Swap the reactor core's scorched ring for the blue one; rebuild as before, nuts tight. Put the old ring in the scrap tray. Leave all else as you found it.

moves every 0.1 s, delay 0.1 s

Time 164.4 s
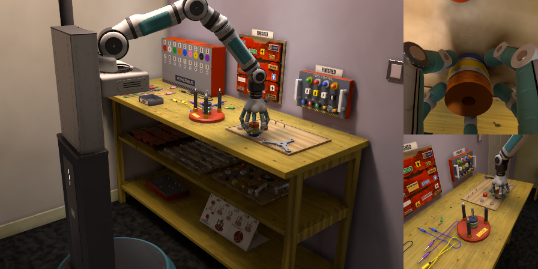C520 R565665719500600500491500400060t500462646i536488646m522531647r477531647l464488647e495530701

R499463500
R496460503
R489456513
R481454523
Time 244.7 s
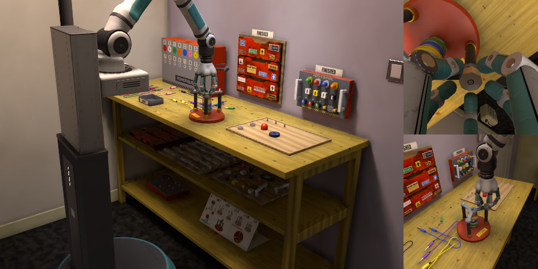C520 R510637769500600499414500449035t500474646i524492647m515521646r485521647l475492647e459499722

R500500499501503500500t500504500i494502499m497496500r503496500l505502500
R500500499501513500500t500504500i494502499m497496500r503496500l505502500
R500499498500526500500t500504500i495502500m497496500r503496500l505502500
R499499499500539500500t500499500i500501500m500499500r500499500
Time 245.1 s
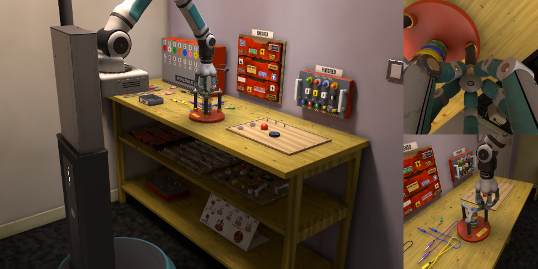C520 R510637769500600500408500461026t500479647i519493647m512517647r488517647l480494647e459499722

R499500499500548500500t500503498i494503497m497495497r504494496l507502496
R500500499500553500500t500508496i488505493m493491494r508489493l512503493
R500500498500554500500t500511494i484506490m490488491r510486491l516505490
R500499498500554500500t500510495l515504491
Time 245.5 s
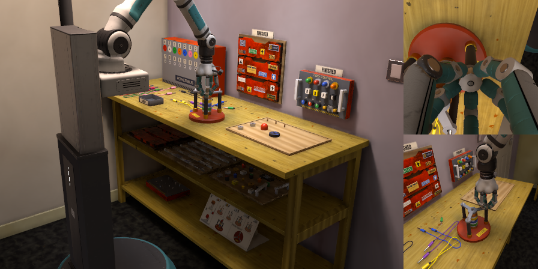C520 R510637769500600500405500530023t500480646i518493647m512515646r489517647l482495647e459500722

R500499499500554500500
R500499499500553500500r508486492
R500498499500553500500i486506492
R500498499500554500500
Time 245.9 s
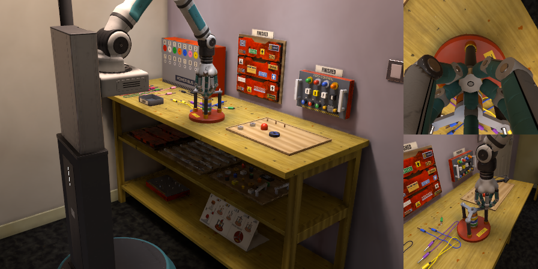C520 R510637769500600499454500589023t500481646i517493646m511515646r489516647l482495646e459500722

R500499498500554500500
R500499498500554499500
R500498498500554500500
R500499498501554500500
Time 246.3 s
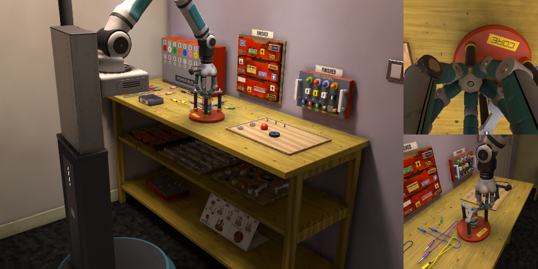C520 R510638769500600499531501595023t500481646i517493646m511515646r489516647l482495646e459500722

R500499498501554500500
R500498498500553500500
R500499498500553500500i486507492m492489493
R500499498500554500500
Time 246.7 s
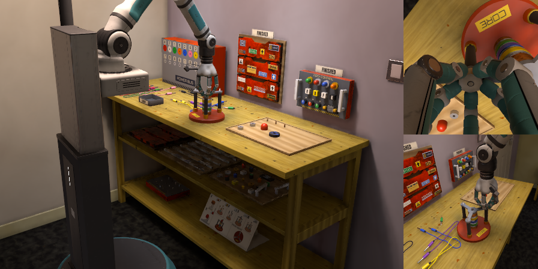C520 R510638769500600500589500545023t500481646i518493646m511515646r489516647l482494646e459500722

R499498498500554500500
R500499498500554500500
R500499498500554500500
R499499498500554500500
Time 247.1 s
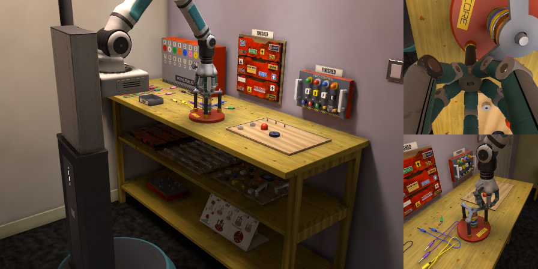C520 R510638769500600500595500468023t500481646i518493646m511515646r489516647l482494646e459500722

R499499498500553500500
R499499498500553500500
R499499498500554500500
R499499498500554500500
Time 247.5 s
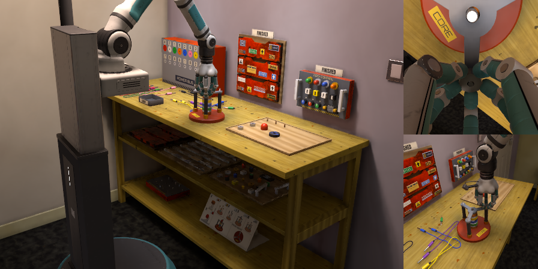C520 R510638769500600500544500410023t500481646i518494646m511515646r489516647l482494646e459500722

R499499498500554500500
R499499498500553500500
R499499499500547500500
R499499499500538500500
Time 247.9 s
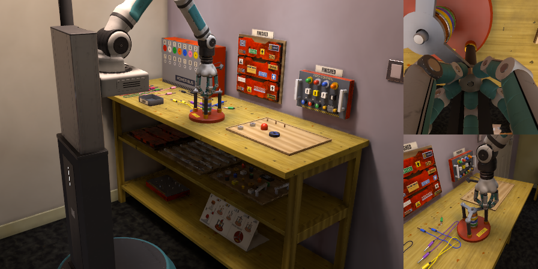C520 R510638769500600500468500405023t500481646i518493646m511515646r489516647l482494646e459500722

R500499498500524500500
R500499498500510500500t500509496i486508491r508486491l515503492
hold
hold
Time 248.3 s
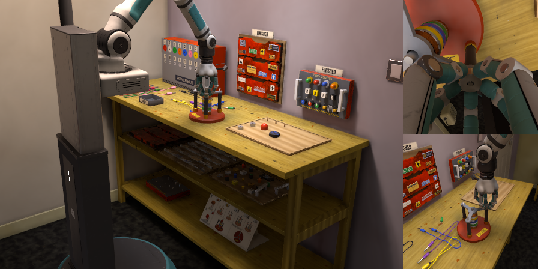C520 R510638769500600500442500418023t500481646i518494646m511515646r488516646l482494646e460500722

R499498499t500506497i490505495m495493496r506491495l510502495
Rt500501499i498501499m499498499r502498499l502501499
R499497499t500499500i501500500m501500500r500501500l499500500
R499497499500498500500
R500498499500489500500t500499500m500501500r499500500
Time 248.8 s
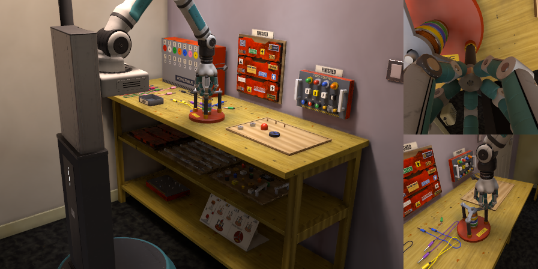C520 R510637769500600500443500418026t500479646i519493647m512516647r488517647l480494647e459500722

R500498499500477500500i500500499m500501499r499501499l499500499
R500499498500463500500t500497499i503499499m502503499r498503499l496499499
R500499498501452500500t500495500i507498500m504504500r497504500l493498500
R500499498501447500500t500496500i506498500m504504500l495498500
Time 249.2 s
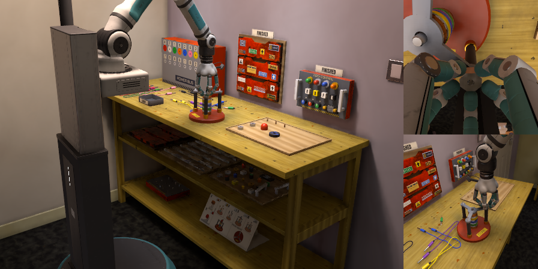C520 R510637769500600500480500402030t500477646i521493646m513519646r486519646l478493646e459500722

R500499499500446500500t500498501l497499501
R499499499500446500500i501500500m501501500
R499499499500446500500
R500499498500446500500
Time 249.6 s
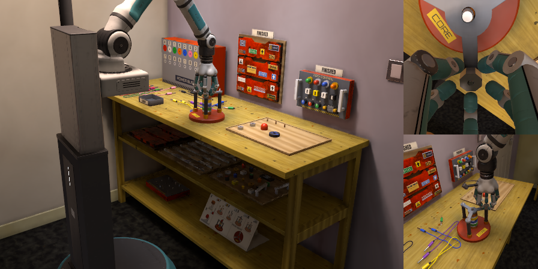C520 R510637769500600500556500417037t500474647i526492646m516522646r485521647l474491647e459500722

R500499498500446500500
R500499498500446500500
R500499499500445500500
R500499499500445500500
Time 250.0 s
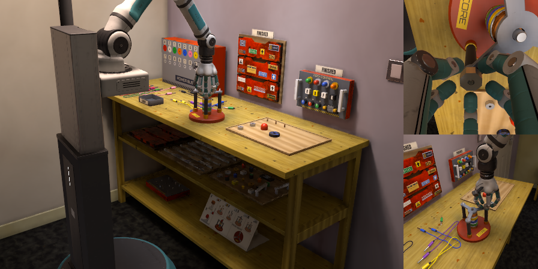C520 R510637769500600500598500482037t500474647i526492646m516522646r484521647l474491647e459499722

R499499499500446500500
R499499498500446501500
R500499499500446501500
R500499499500446500500
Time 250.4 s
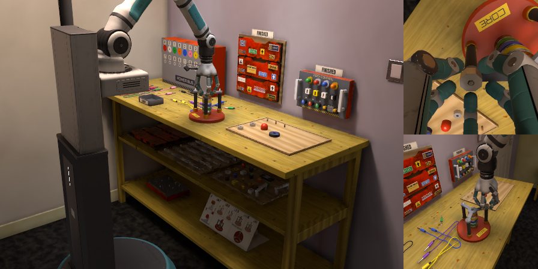C520 R510637769500600500581500558037t500474647i526492646m516522646r484521647l474491647e459499722

R500499498500446500500
R499499498500446500500
R500499499500446500500
R499499499500445500500
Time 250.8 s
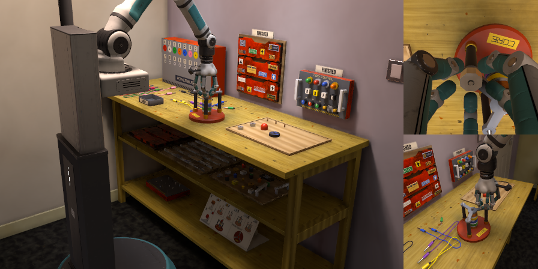C520 R510637769500600500515500599037t500474647i526492646m516522646r484521647l474491647e459500722

R499499499500445500500
R500499498500446500500
R500499498500448500500
R500499498500457500500
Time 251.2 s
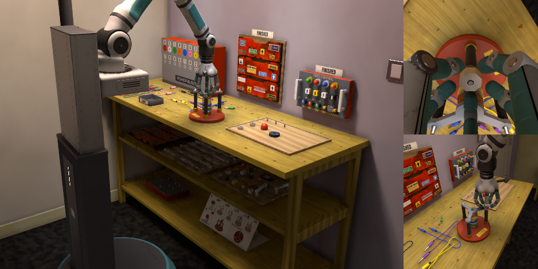C520 R510637769500600499440501580037t500474647i526492646m516522646r484521647l474491647e459500722

R499499499500469500500
R500499499500483500500
hold
hold
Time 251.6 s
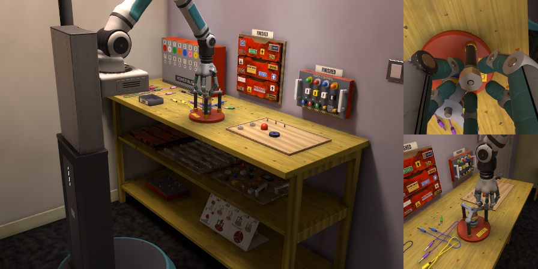C520 R510637769500600499414500551037t500474647i526492646m516522646r484521647l474491647e459500722

hold
Rt500504500i497501501m499498501r502497500l504501500
Rt500505500i496501501m498497501r503496500l505502500
R499500498t500505500i495501500m497496500r503496500l506502500
R499500498501502500500t500505500i494502500m496495500r503496500l506502500
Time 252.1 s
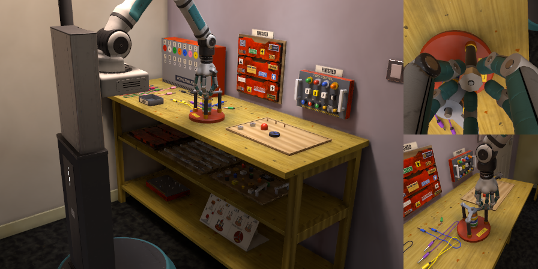C520 R510637769500600499414501551031t500477647i523492647m515520647r486519647l478493647e459500722

R499500499501511500500t500505500i494502500m496495500r503496500l506502500
R500499499500522500500t500500499i494502500m497496500r501499500l504501500
R499500499500535500500i498501499l501500499
R499500499500546500500t500506498i494502497m496495497r503494497l507502497
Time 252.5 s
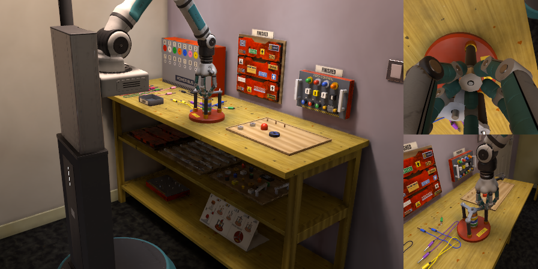C520 R510637769500600500428500569026t500479647i519494648m512516648r488518648l481494648e459500722

R500500499500551500500t500509497i491503495m495493495r505491495l510503494
R500500498500552500500
R500499498501552500500l510503495
R500499499501553500500i492504496l510502496
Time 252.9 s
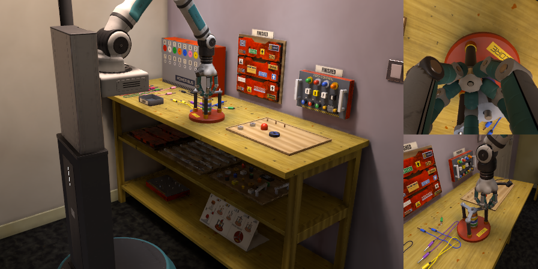C520 R510638769500600500494500600023t500481647i518493647m512516647r489517647l481495647e459500722

R500499499500553500500
R500499499500552500500
R500499499500552500500
R500499498501552500500
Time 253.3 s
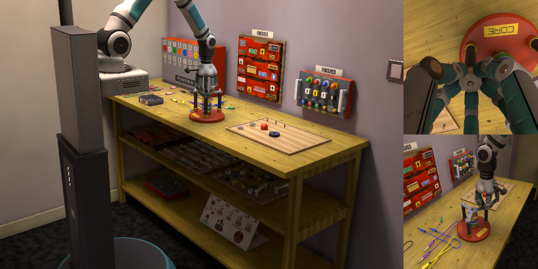C520 R510638769500600500565500576023t500481647i518494647m512516647r489517647l481495647e459500722

R500499498501552500500
R500499498500552500500
R500499498500553500500
R500499498500553500500m494494496r503490496l510501495
